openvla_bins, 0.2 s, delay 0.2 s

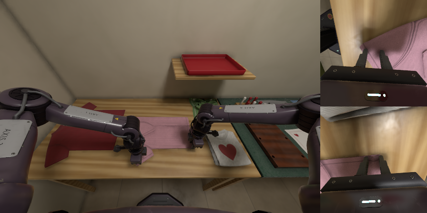R 198 234 655, 0 70 71, 0 71 -70, 27. L -113 290 600, 0 70 71, 0 -71 70, 32. Base. Head 0 45. Camera 644, 0 -70 -71

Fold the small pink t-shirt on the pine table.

128 127 129 127 128 128 40 128 126 130 128 128 128 51 128 128 128 128 128
